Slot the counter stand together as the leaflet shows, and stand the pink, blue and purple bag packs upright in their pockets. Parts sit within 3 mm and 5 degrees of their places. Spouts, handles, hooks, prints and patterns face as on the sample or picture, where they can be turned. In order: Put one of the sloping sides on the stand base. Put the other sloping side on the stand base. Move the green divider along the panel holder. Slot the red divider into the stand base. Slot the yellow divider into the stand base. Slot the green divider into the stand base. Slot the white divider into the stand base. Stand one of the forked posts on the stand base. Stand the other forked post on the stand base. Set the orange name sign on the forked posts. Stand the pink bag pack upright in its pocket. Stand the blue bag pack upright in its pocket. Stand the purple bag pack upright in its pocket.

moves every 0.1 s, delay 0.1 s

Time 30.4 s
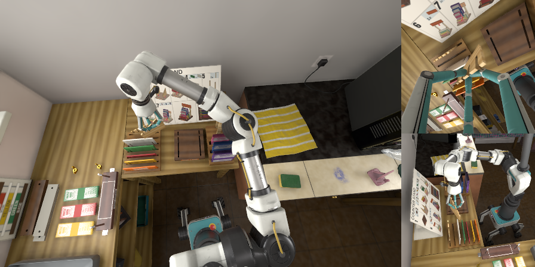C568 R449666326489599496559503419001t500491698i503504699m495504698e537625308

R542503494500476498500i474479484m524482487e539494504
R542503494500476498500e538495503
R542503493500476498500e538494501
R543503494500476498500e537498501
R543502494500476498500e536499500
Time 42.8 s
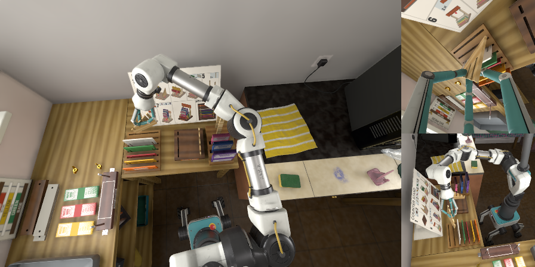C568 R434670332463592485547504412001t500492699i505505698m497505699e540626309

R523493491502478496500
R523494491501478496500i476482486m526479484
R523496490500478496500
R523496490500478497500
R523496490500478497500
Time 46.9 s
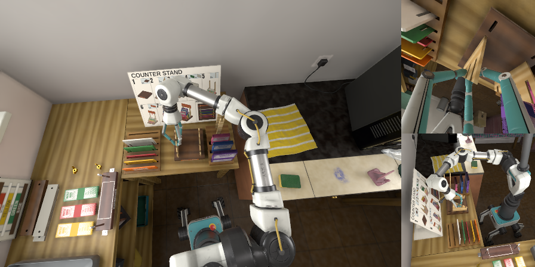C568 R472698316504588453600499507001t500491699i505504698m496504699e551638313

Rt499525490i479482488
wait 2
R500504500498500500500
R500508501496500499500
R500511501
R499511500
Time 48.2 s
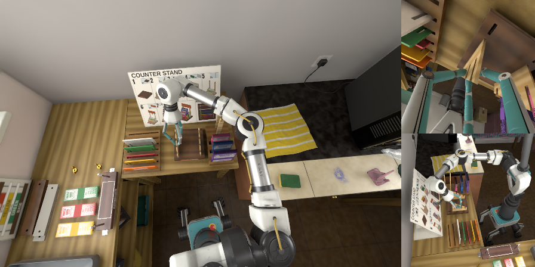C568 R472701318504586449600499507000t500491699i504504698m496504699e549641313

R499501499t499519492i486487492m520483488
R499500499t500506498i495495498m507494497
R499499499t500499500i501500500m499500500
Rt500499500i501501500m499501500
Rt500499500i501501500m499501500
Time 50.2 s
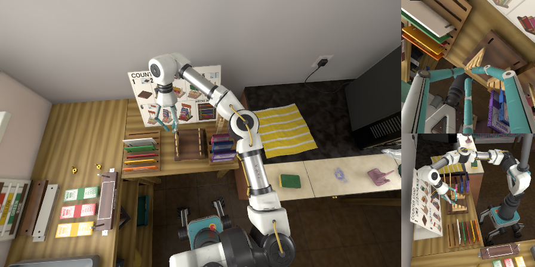C568 R467679328499590456597511521018t500484699i513507699m486508699e540630309

R483501487510482515500
R483502486511482514500
R483502487511482514500
R482501487512482513500
R482501487512482513500
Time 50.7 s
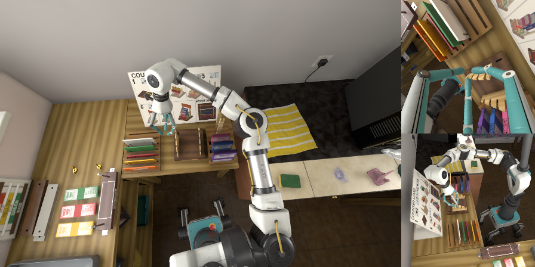C568 R460680324490594469584525548018t500484699i513507699m486508699e547628310

R482502486512482512500
R483502486513482512500
R483502487513482511500
R482502487514482511500
R482502486514482510500
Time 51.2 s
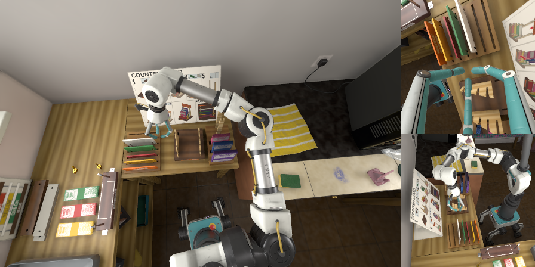C568 R452682320479596482564527572018t500484699i513507699m486508699e551628311

R482502486514481509500
R483502487515481509500
R482503487515482508500
R483503487516482508500
R482503486516482507500e502498500
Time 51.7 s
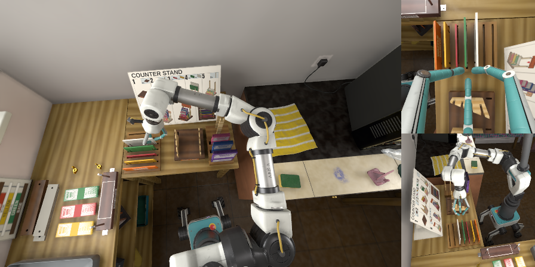C568 R444683316470595496538516591018t500484699i513507699m486508699e553629311

R482503486516482506500
R482502487517482506500
R482503487517482505500
R480508488517483505500
R479513490516484504500
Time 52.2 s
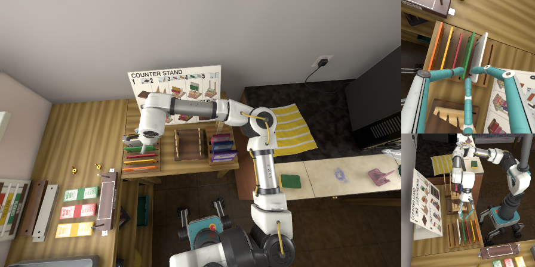C568 R435684311459591511510493599018t500484699i513507699m486508699e552627310

R479519494512488503500
R482520497508493502500
R488515499
hold
hold
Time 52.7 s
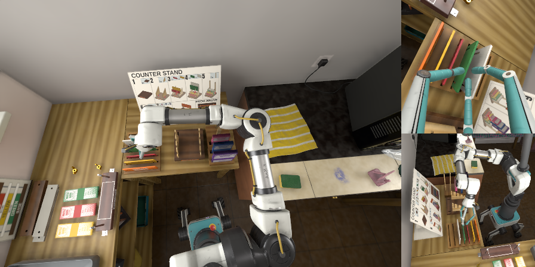C568 R429691310455588516500481598018t500484699i513507699m486508699e549629310

hold
R499501499
R495508501
R491515502
R488521503
R487523503
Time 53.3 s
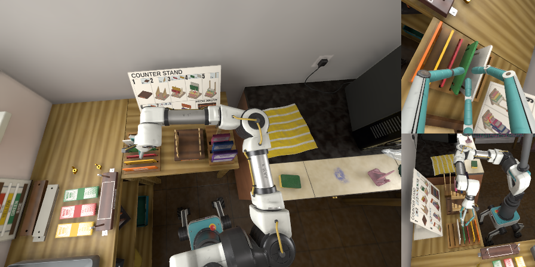C568 R427693311455588516500482598018t500484699i513507699m486508699e548630311

R488521503
R491518503t500502500i498499500m501499500
R494511501t500504500i496498500m503498500
R497504500t500504500
Rt500504500i496498500m503498500
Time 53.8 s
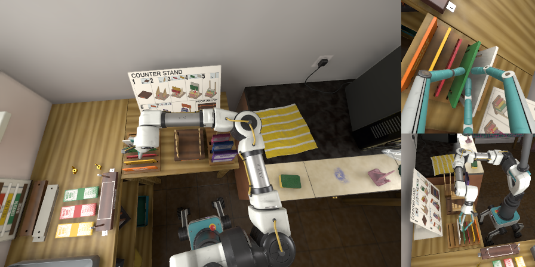C568 R423702312455588516500482598014t500486699i511506699m487507699e544635311

R499499499t500504500i496498500m503498500
Rt500499500i496497500m504498500
Ri496497500
Ri495496500m504497500
Ri495497500m504497500
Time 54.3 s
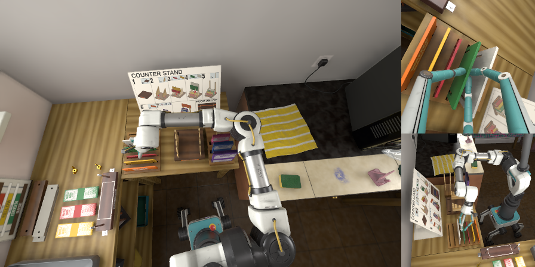C568 R423702313455588516500482598007t500487699i506504700m492505699e544635311

Rm504497500
Ri497498498m502499499
R499493499t500511496i485491492m513493493
R499482499t500520492i475485486m524486487
R499467499t500525490i469482482m530483483
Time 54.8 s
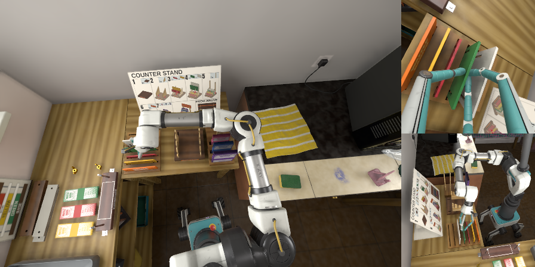C568 R423701312455588516500482598002t500488699i504502699m495503699e544635311

R500453500
R499444502
R499439506499499500500e498473493
R498438512e496476493
R498438519497498500500e494482494
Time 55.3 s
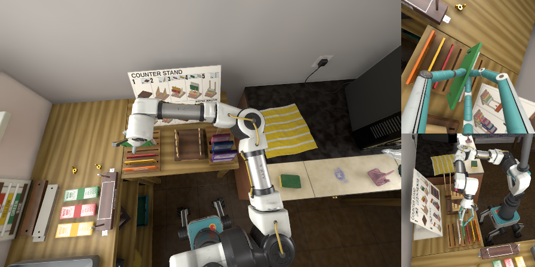C568 R423681314455588516499482598000t500490698i503503699m495503699e544627309

R497449532495498499500e489491495
R496464546493497499500
R495488551493496499500
R496515547494497500500
R497537536495498500500
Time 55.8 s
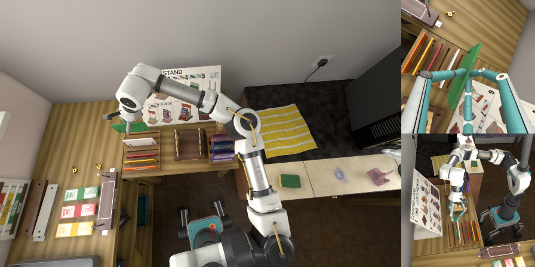C568 R421666330456590506495490599000t500490698i503503699m495503699e538623307

R498549524
R498552513499499500500
R499553507
R499548503
R500541501
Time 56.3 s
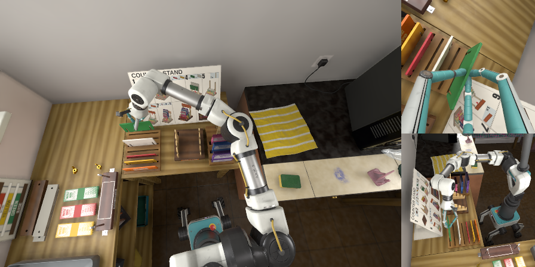C568 R421686338456590502493494600000t500490698i503503699m495503699e536635309

R500529499
R499516498
hold
hold
R500499499
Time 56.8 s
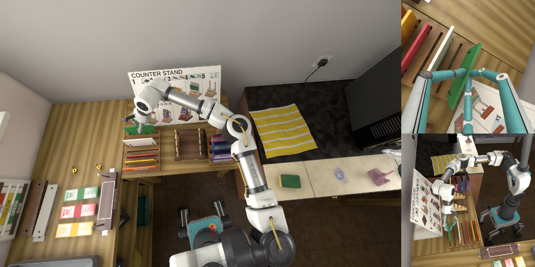C568 R421696339456590502493494600000t500490698i503503699m495503699e537642310

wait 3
R499503497504501502500
R499508495508501503500
R499509495508501503500
R499507496
R499505498
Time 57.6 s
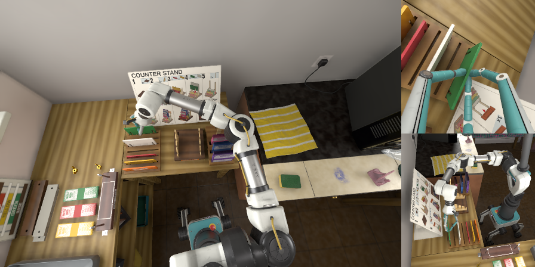C568 R420698338453588509495487599000t500490698i503503699m495503699e541642311

R499506498
R500506499
R500507499
R500506499
R499506499
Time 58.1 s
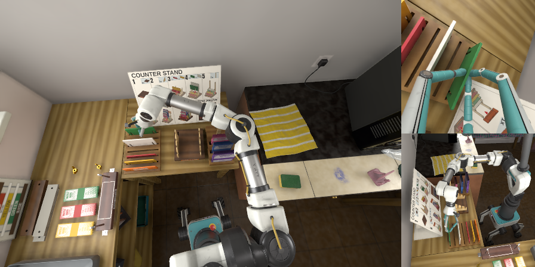C568 R420701338453588510495486599000t500490698i503503699m495503699e541643311

hold
hold
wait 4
R500499498t500517494i477486488m522487489
Rt500506498i492495497m508496497
Rt500499500i501500500m499500500
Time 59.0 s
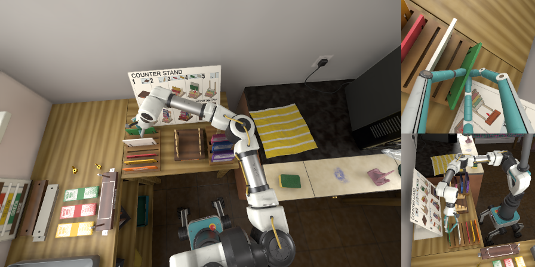C568 R420702338453588510495486599002t500489698i504503700m495503699e541644312

Rt500499500i501500500m499500500
Rt500499500i501500500m499500500
Rt500498500i501501500m498501500
R499498499t500495500i506503500m495503500
Rt500494500i511505499m494503500
Ri508504499m495503500
Rt500500501i504502500
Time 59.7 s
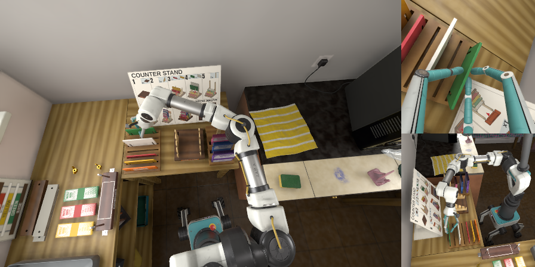C568 R420702338453588510495486599020t500481699i514508699m488507699e541644312

R501497499t500501501i500500501
R505490497t500503500
R510479496500501500500t500505498i492495497m507496498
R516467493498504501500t500502500i500499499m499500500
R520460491495508501500i502501500m498501501
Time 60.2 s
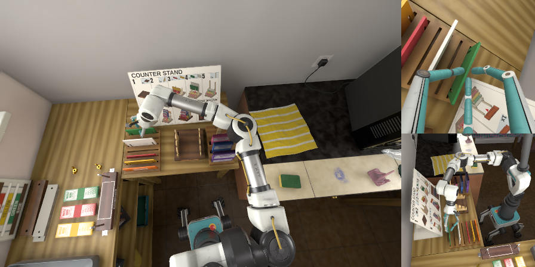C568 R422698338453588510495486599013t500485698i510506698m490506698e543643312

R519465489491513501500
R514475489489517500500i501501501
R508486489488519500500
R503492490488520501500e502493499
R502496490488521501500
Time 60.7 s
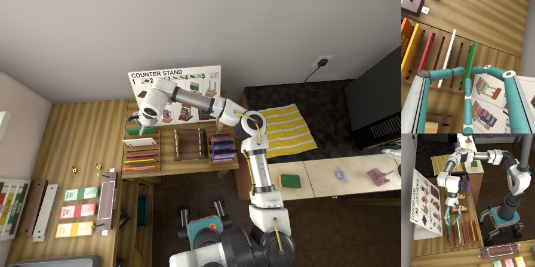C568 R429687334454588508516499599019t500484699i514508700m486508700e549636312

R501498491488521501500
R500500491487521500500
R500500491487521500500
R500500491488521500500
R500499490488521501500
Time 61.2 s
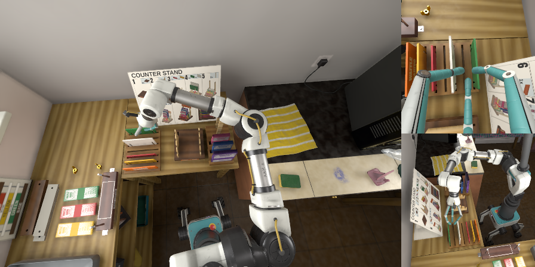C568 R429687331455589506545517588019t500484699i514508700m486508700e549634312

R500499490488521501500
R500499490488521500500
R500500491488520500500
R500500491489520500500
R500500491489521500500
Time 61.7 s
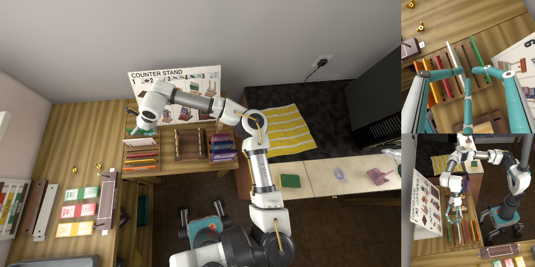C568 R430687327456590504569531566019t500484699i514508700m486508700e549634312

R500499491489521499500
R500499490488521499500
R500500490488521499500
R500500490488521500500
R500500491489521499500
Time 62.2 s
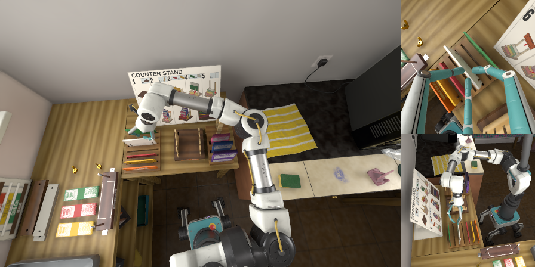C568 R430688323458591501585539536019t500484699i514508700m486508700e548633311

R500500491489521499500
R500500491489521499500e500496499
R500499490489521499500
R501499490489521499500
R500499491489521499500
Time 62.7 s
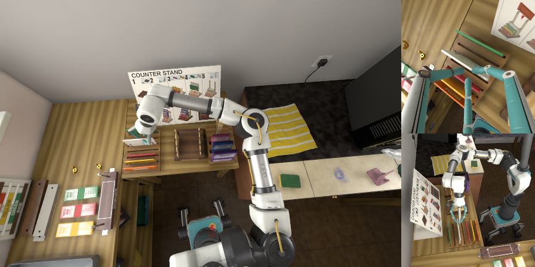C568 R430688320459591499591541502019t500484699i514508700m486508700e548631311

R500500491489521499500
R500499491489521499500
R500499490489521498500
R500500490489522498500
R500500490489522498500
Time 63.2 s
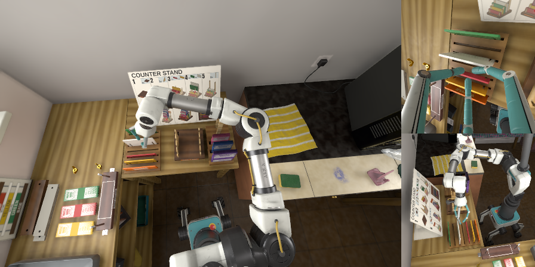C568 R431688316460592497587537468019t500484699i514508700m486508700e548629311

R500500491489521498500
R500499491489521498500
R500500491490521498500
R500499490490521498500
R500499490490522498500
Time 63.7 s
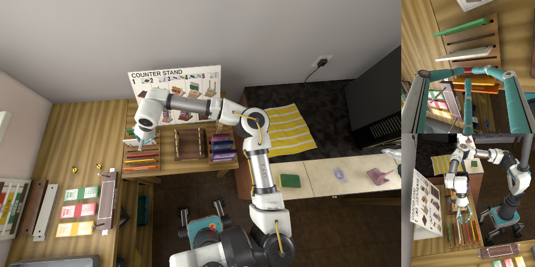C568 R431689313462592495573527437019t500484699i514508700m486508700e548628310

R500499490489522497500
R500500491489521497500
R500500491490521497500
R501500491490521497500
R500500490490522497500
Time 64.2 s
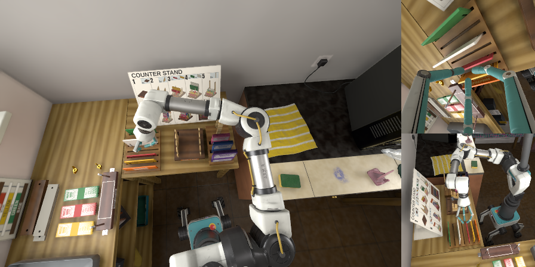C568 R432689309463593493550513415019t500484699i514508700m486508700e547626310

R499502490490522497500e498496499
R498506490490522497500e497497499
R495515490490520497500
R491523490491518497500
R489529491494513498500
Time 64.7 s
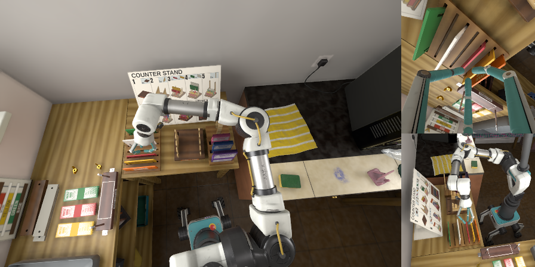C568 R431692305464593490522498402019t500484699i514508700m486508700e546624309

R489527493497508499500
R492518495
R496509497
hold
hold
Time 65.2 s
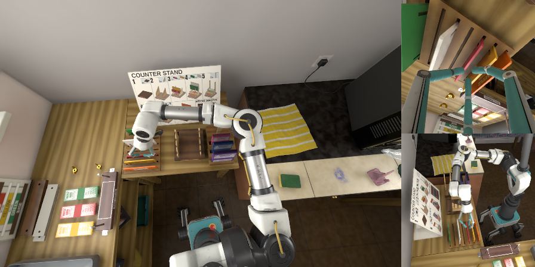C568 R428700303465593490512494401019t500484699i514508700m486508700e543628310

hold
hold
R496508498
R492517498
R490523497
R489524498500500500500
